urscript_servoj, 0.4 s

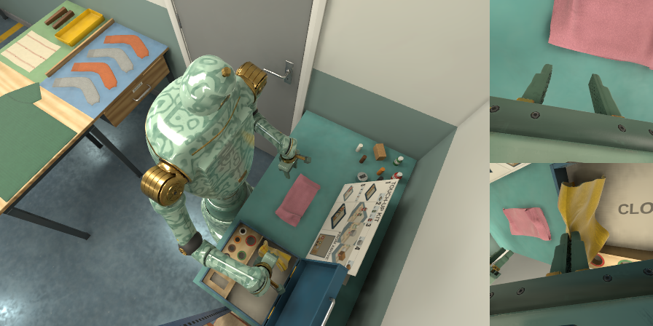R joints 14 16 -4 98 97 -127 59, 409 -192 128, 0 55 -84, 1 -84 -55, 3. L joints -14 11 -17 130 45 -125 64, 280 193 98, 20 0 -98, -1 -100 0, 54. Torso joints 448. Base. Camera 448 -330 1288, -29 33 -90, 83 55 -6
servoj([0.2512, 0.2875, -0.0697, 1.7060, 1.6847, -2.2107, 1.0326]) # right
rq_move(247) # right
servoj([-0.2380, 0.1945, -0.2986, 2.2745, 0.7865, -2.1787, 1.1087]) # left
rq_move(129) # left
set_torso([0.448])
set_base([0.000, 0.000, 0.0000])

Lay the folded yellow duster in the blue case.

servoj([0.2435, 0.3060, -0.0374, 1.6576, 1.6877, -2.1925, 0.9587]) # right
rq_move(244) # right
set_base([0.000, 0.000, -0.0003])
